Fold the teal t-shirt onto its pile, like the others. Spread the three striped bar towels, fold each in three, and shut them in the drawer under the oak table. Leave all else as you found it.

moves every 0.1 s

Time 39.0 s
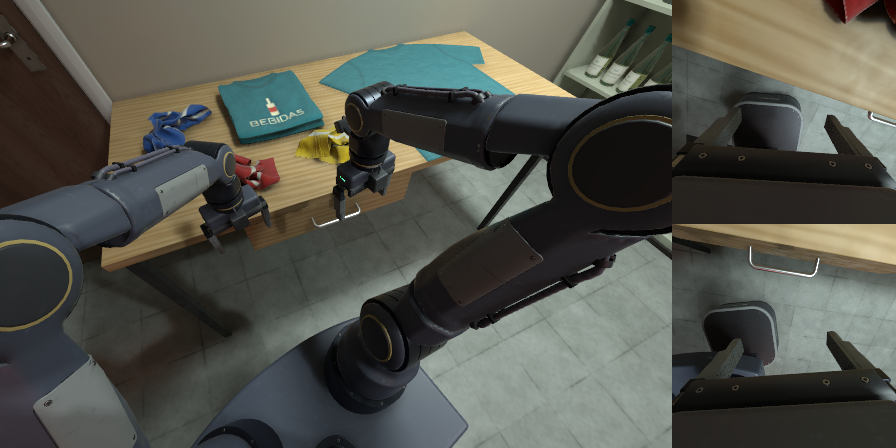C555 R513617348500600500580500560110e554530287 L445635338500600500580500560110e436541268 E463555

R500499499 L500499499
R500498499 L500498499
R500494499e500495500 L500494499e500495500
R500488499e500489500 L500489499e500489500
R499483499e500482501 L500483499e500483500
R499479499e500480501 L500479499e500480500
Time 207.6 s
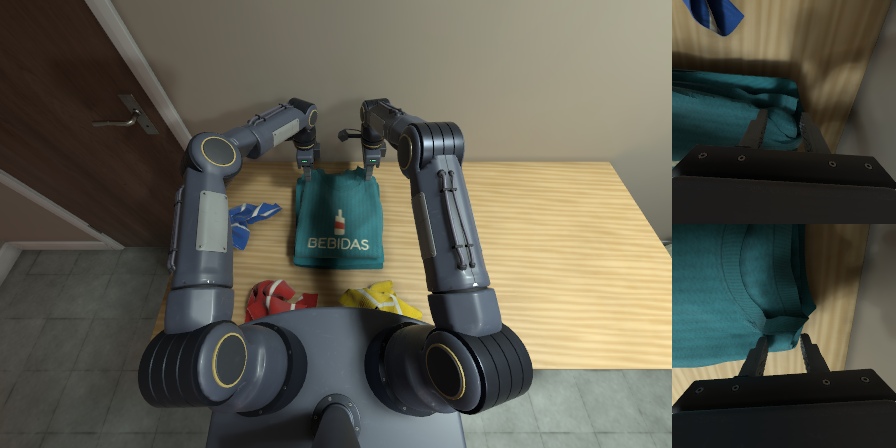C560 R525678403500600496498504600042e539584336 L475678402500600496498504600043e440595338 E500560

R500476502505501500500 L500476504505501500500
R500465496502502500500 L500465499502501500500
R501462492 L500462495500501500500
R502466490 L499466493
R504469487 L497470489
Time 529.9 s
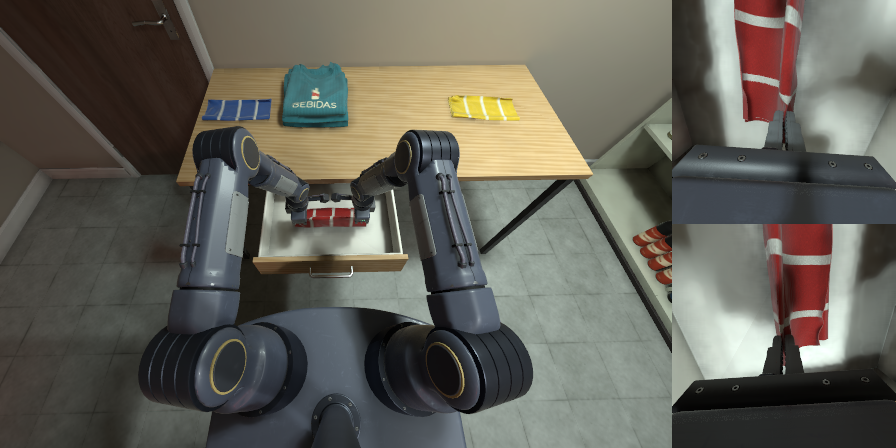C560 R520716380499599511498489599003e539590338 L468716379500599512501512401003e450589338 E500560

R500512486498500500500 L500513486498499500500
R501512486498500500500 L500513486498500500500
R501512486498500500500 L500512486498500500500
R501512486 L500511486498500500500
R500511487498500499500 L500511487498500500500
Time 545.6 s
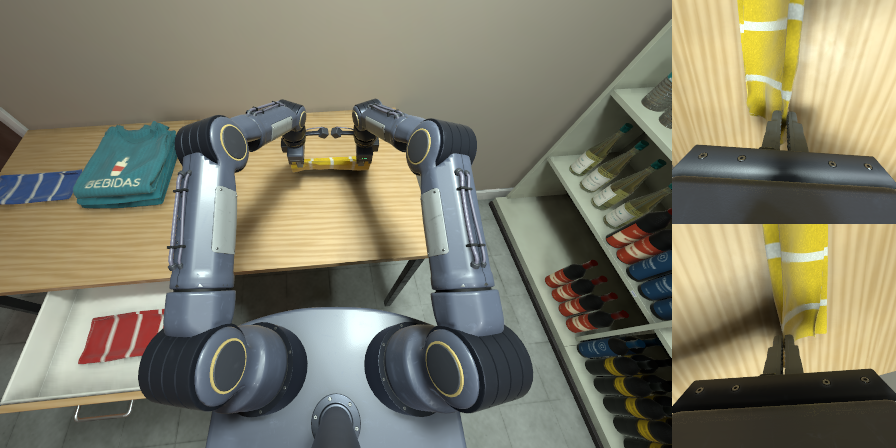C560 R520676413500599517499483599002e544584336 L468676412500599517502517401007e446582336 E500560

R501478493499500500500 L501478493499500500500
R500479491 L500478492
R500480489 L500480489
R500481487 L499482486
R501482483 L500483483
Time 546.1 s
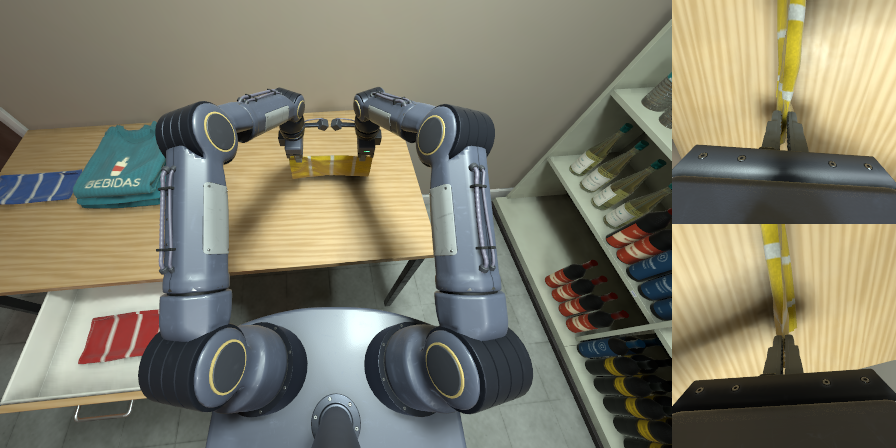C560 R520666409500599516499484599002e546574333 L468666408500599516502516401007e444573332 E500560

R500483479 L500483480
R501485476 L501484476
R501487474 L500486474
R501489474 L500490474
R500491475 L500492475
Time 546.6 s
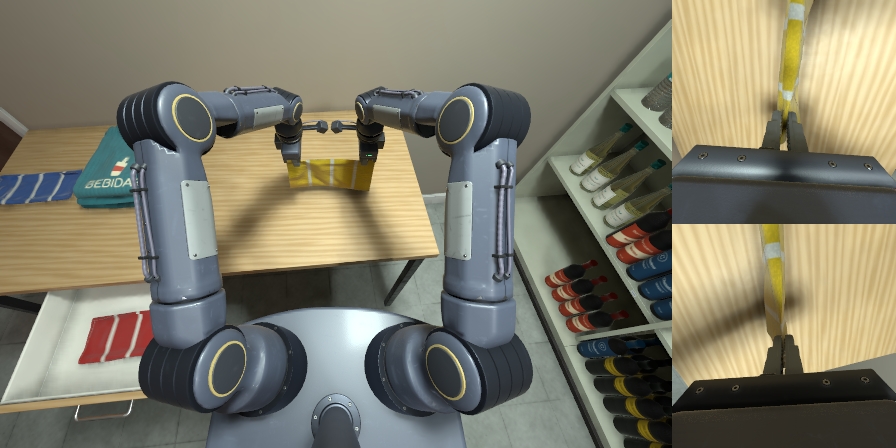C560 R520659397500599516499484599002e549561326 L468659397500599516502516401007e442560325 E500560

R500494479 L500494479
R500496484 L500496484
R500498491 L500498491
hold
hold
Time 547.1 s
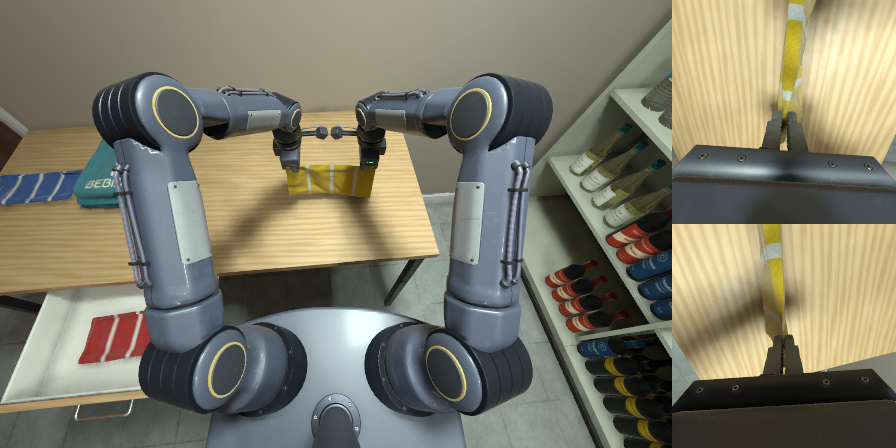C560 R520657391500599516499484599002e550556322 L468657390500599516502516401007e441556321 E500560

hold
hold
L500499498 B499501500
B497505500
B494511501
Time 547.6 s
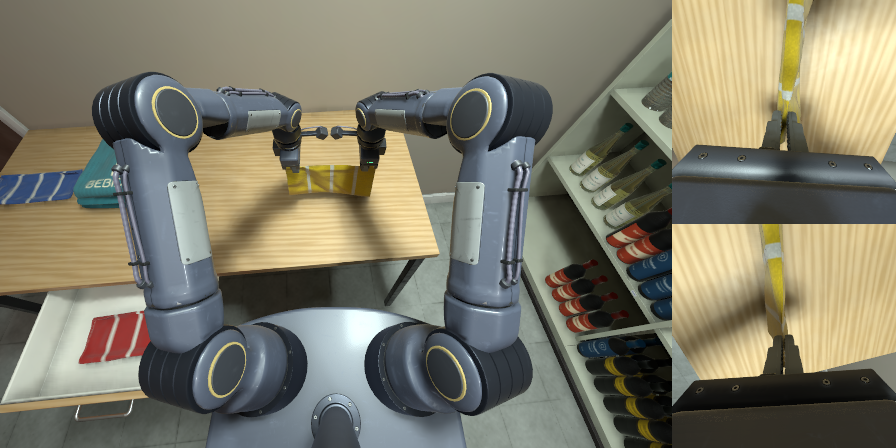C560 R520657391500599516499484599002e549556322 L468657390500599516502516401007e440556321 E500560

B490518502
B486524503
B483530503
B480535503
B477541504
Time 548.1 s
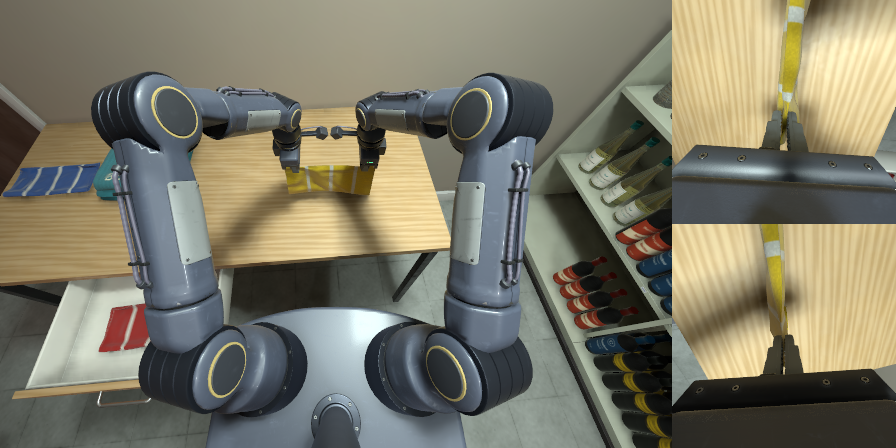C560 R520657391500599516499484599002e549556322 L468657390500599516502516401007e440555321 E500560

B475545505
B471550505
B469553505
B467557506
B465561506
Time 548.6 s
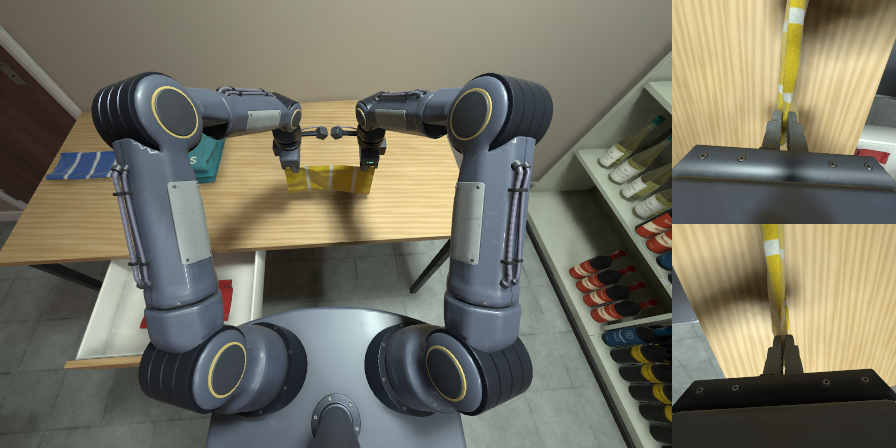C560 R520657391500599516499484599002e549556322 L468657390500599516502516401007e440556321 E500560

B464564506
B463565506
B463564507
B462566507
B461568507
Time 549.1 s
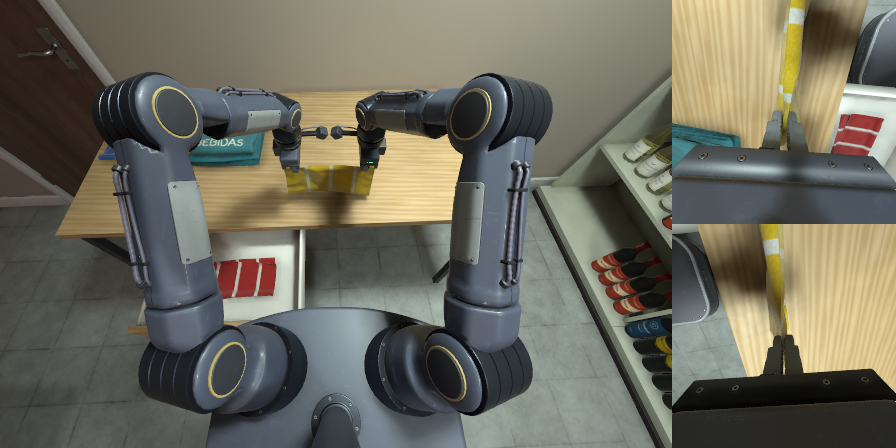C560 R520658391500599516499484599002e549556322 L468657390500599516502516401007e440556321 E500560

B462566506
B462566506
B463564506
B464562507
B466559506
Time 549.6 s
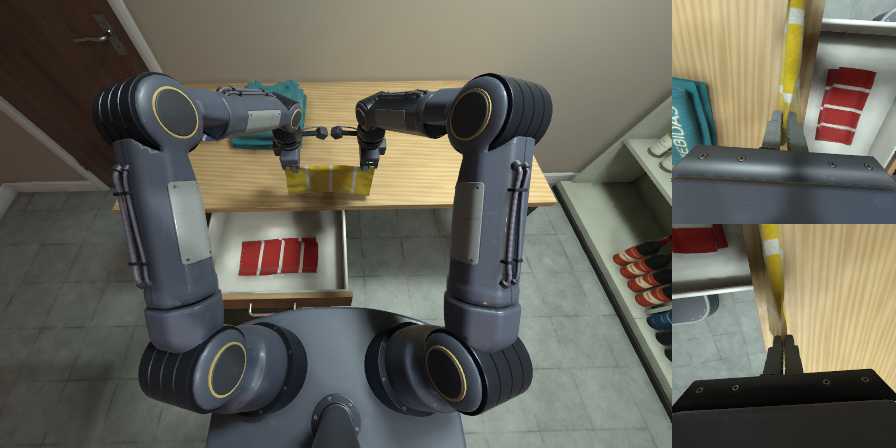C560 R521657391500599516499484599002e550556322 L468657390500599516502516401007e441556321 E500560

B468556506
B471552505
B473548505
B475543504
B478538504
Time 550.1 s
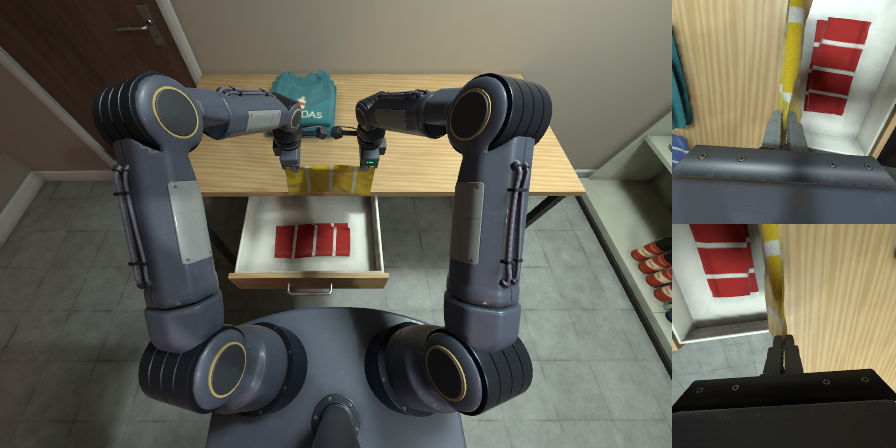C560 R521657391500599516499484599002e550556322 L468657390500599516502516401008e441556321 E500560

B481532503
B485527503
B488521502
B491516502
B494509501
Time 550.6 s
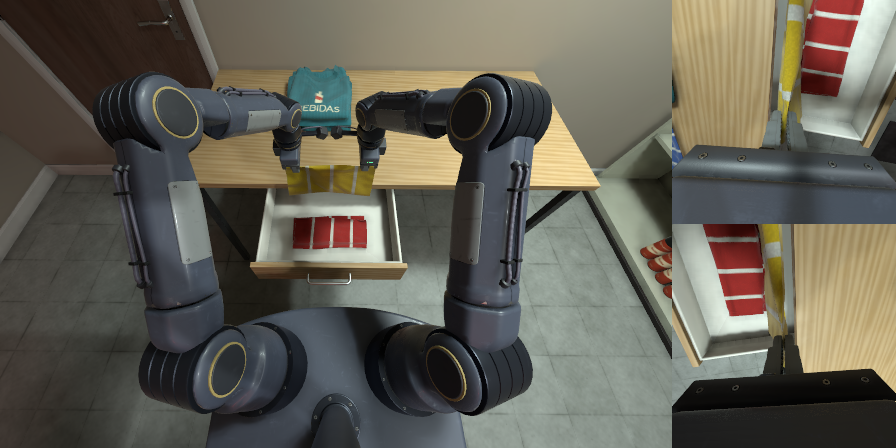C560 R521657391500599516499484599002e550556323 L468657390500599516502516401008e441556321 E500560

hold
hold
hold
hold
hold
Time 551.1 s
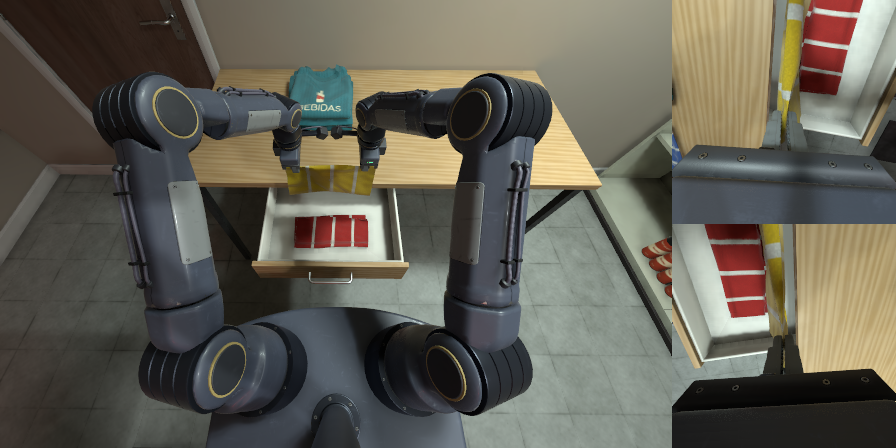C560 R520657391500599516499484599002e550556322 L468657390500599516502516401008e441556321 E500560

hold
hold
hold
hold
R501504501 L500504502
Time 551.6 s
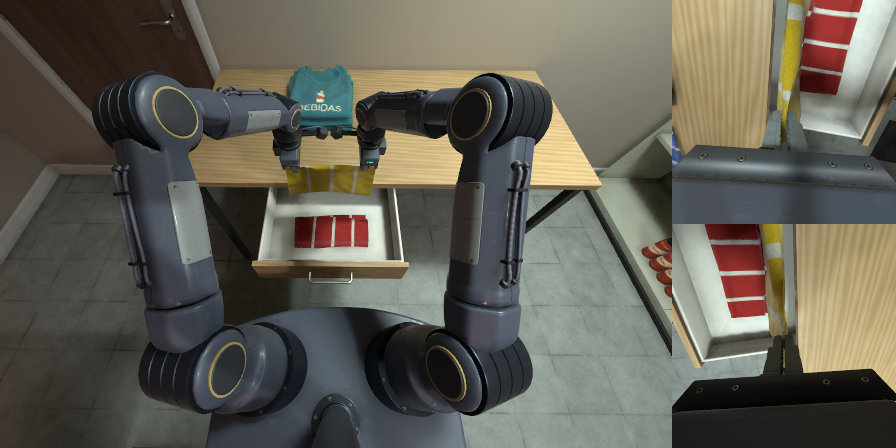C560 R520657391500599516499484599002e550556322 L468657390500599516502516401008e441556321 E500560

R501509504 L501509506500501500500
R501515507500501500500 L501516510
R500520509 L501520511500501500500
R500525507501502500500 L500525509501501500500
R501528505 L500528506501502500500
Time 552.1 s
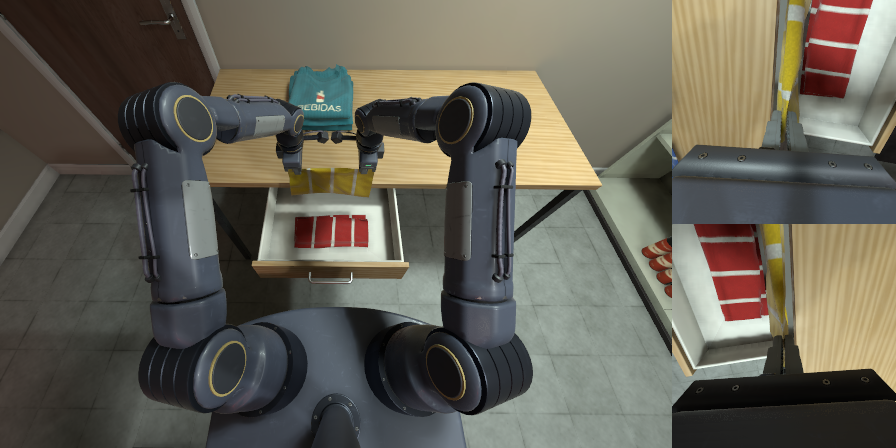C560 R521666394500599516500484599002e548563327 L469666395500599516500516401007e442563326 E500560

R501530501 L500531502
R500531500 L500531500
R500532499 L500531499
R500531499 L500531499
R500530499 L500530499
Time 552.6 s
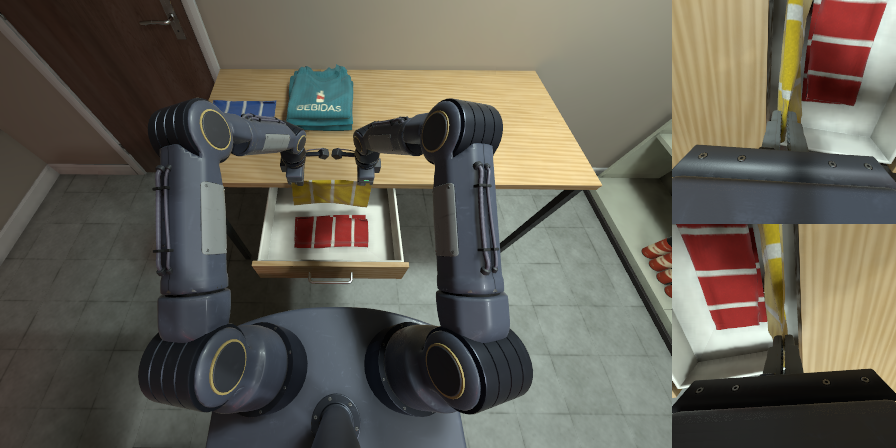C560 R521683395500599516501484599002e546572332 L469683396500599516499516401007e444573332 E500560

R500526499 L500526499
R501521499 L500521499
R500515499 L500515499
R500510498 L500510498
R500508497 L500508497
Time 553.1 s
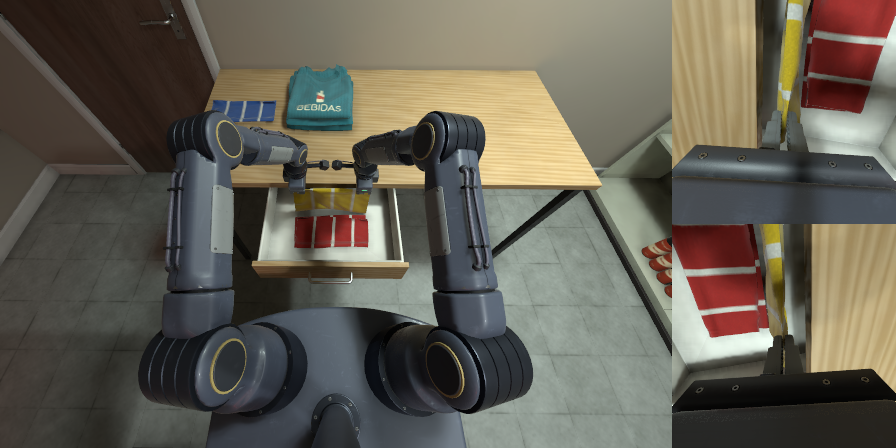C560 R521693395500599516501484599002e544579335 L468693395500599516499516401008e445580335 E500560

R500509496 L500509496
R500511495 L500511495
R500513493 L500513493
R500512491500500500500 L500512491
R500512489 L500512489
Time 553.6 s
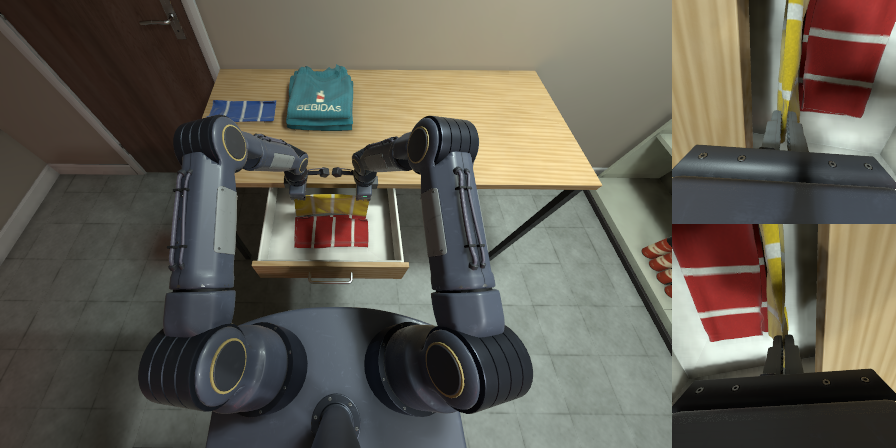C560 R521699392500599516501484599002e543582336 L468699393500599516499516401008e446582336 E500560

R500511487 L500511487499500500500
R500511486499500500500 L500511486
R500510485 L500510486
R500510485499500500500 L500510485
R500510486499500500500 L500510486499500500500
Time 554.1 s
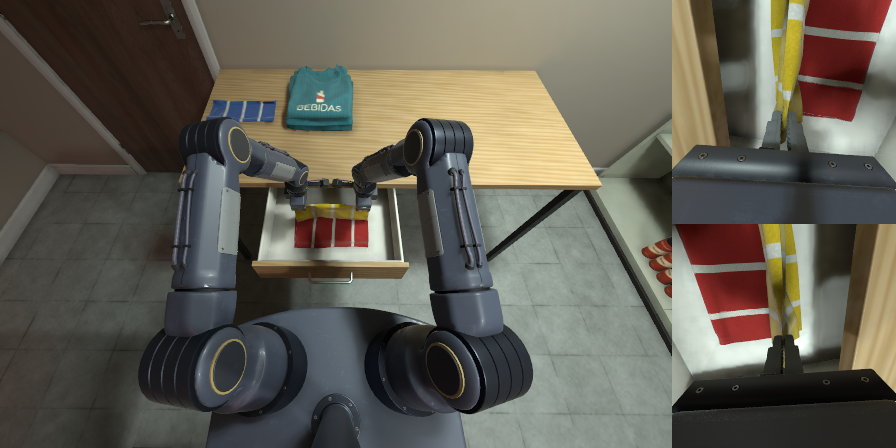C560 R521705386500599515501485599002e541583336 L468705386500599515499515401007e448583336 E500560

R500510486 L500510486
R500510486499500500500 L499510486
R500510485 L500510485499500500500
R500511486499500500500 L500510485498500500500
R500511486498500500500 L500511486
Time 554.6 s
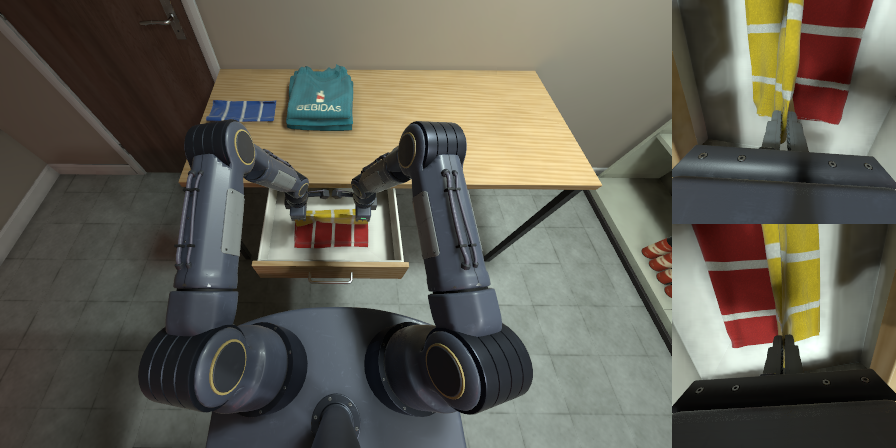C560 R521711379500599513501487599002e539585336 L468711379500599513499513401007e449585337 E500560

R500511486 L500511487499500500500
R500511486498500500500 L500511486498500500500
R500511487 L500511487
R500511487498500500500 L499512487498500500500
R500512487498500500500 L500512487498500501500
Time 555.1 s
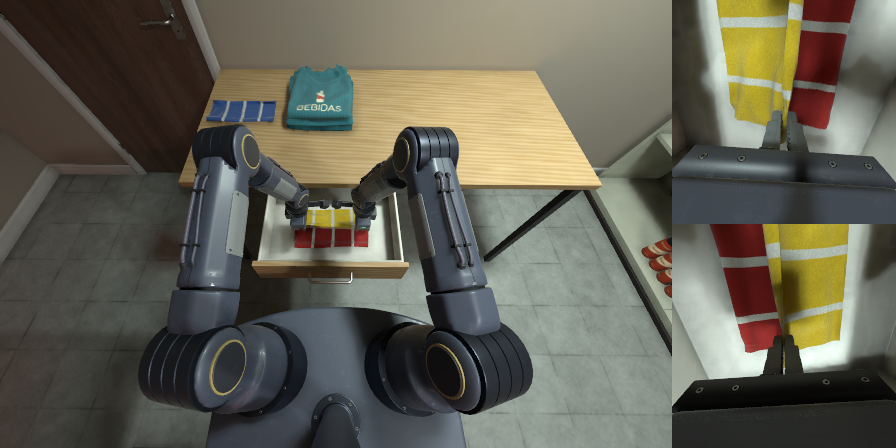C560 R521717372500600510501490600002e538588337 L468717373500600510499510400007e451588338 E500560

R500512487498500500500 L500511487498500500500
R500511487498500500500 L500510486498500500500
R500510487498499500500 L499510486497500500500
R500508488497500500500 L500509488
R500506490 L500506491498500500500
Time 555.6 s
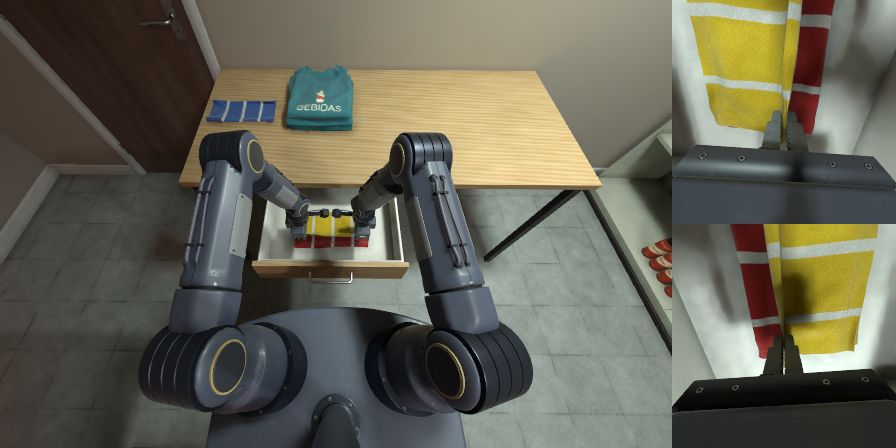C560 R520723366500600506501494600002e537592338 L468723367500600506499506400007e452592338 E500560

R500504492498500500500 L500504493
R500502495 L500502496
hold
hold
hold
R500499499501500500519 L500499499500500500515
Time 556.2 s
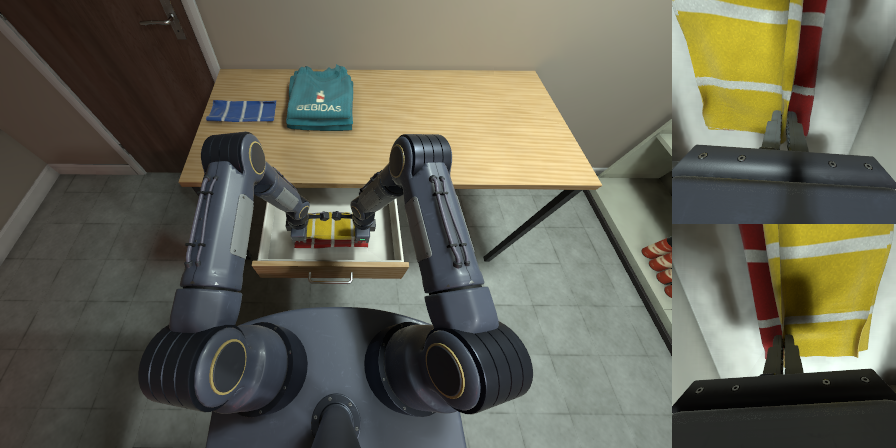C560 R520724365500600504501496600002e537593338 L468724365500600504499504400007e452592339 E500560

R500499498 L500498498501500500500
R500498497 L500498497
R500498496 L500498496500500500500
R500498496 L500499495
R500499496499500500500 L500498495499500500500
